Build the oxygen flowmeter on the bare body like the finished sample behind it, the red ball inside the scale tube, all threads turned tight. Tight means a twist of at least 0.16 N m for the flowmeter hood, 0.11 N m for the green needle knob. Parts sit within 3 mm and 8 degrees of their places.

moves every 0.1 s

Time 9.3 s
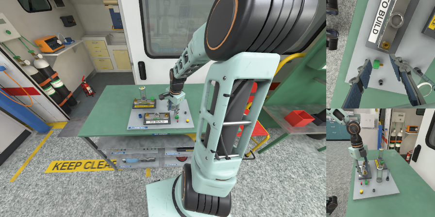C545 R517629375498599516444486582048e529504297

R507505495508532507500
R507505495507531508500
R507504495507531510500
R508504495507531511500
R508505495507531512500
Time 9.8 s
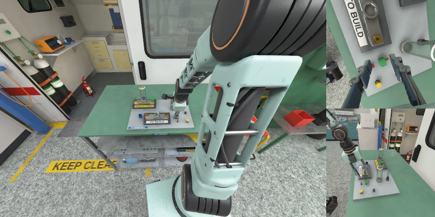C545 R521631372496595532504468595048e528502290

R507505495507530513500
R507505495506529513500
R505504496505523511500
R504503497504517509500
R504503498503514508500
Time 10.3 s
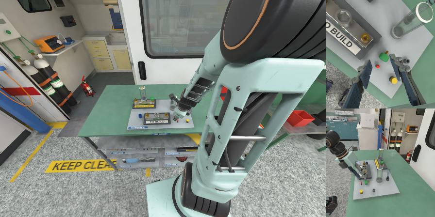C545 R524634370494589544550465579048e531501286

R504503498503514509500
R503503498503514509500
R504503498503513508500
R502502499503512508500
R502502499503513509500
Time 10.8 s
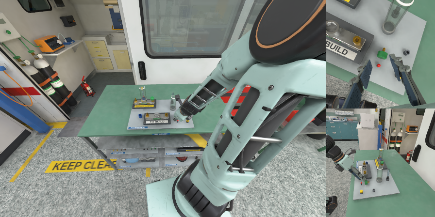C545 R526636369493585552576471558048e542502286

R502502500502511508500
R501501501501506505500
R500500501
hold
hold
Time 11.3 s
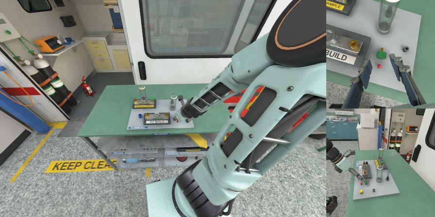C545 R526636369492583555584476549048e548504286

R500503502500505504500
R500505504500511508500
R501509507501514510500
R500512509501514510500
R500513509501513510500
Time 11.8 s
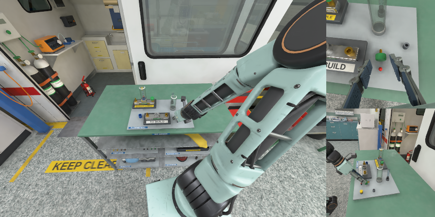C545 R527639371491582557593486535048e557508292

R499512508500513509500
R499509507500511507500
R498508506501509506500
R500507505
R500505504500501501500e510509507
